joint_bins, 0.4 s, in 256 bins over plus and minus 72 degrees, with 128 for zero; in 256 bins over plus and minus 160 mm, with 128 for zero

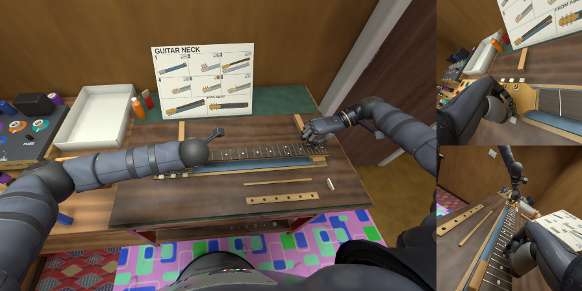R joints 43 61 -54 59 132 -86 -101, 469 -396 931, -7 34 -94, 9 94 33, 0, tips 21 44 80, 19 41 121, 6 43 75, -10 40 66, -22 39 60. L joints 59 19 -88 106 26 -108 116, 475 52 923, 1 -1 -100, -82 -57 -1, 2, tips 15 -34 124, 16 -59 126, 6 -43 74, -10 -40 66, -22 -39 60. Torso joints 788. Base. Head -9 54. Camera 121 -11 1492, 58 -9 -81, -16 -99 0

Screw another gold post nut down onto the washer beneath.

128 128 128 127 128 128 128 1 128 128 128 128 128 128 128 128 128 128 128 128 128 128 128 137 145 116 141 126 167 91 0 128 122 126 129 134 126 128 128 124 128 128 124 128 128 126 129 128 128 128 128 128
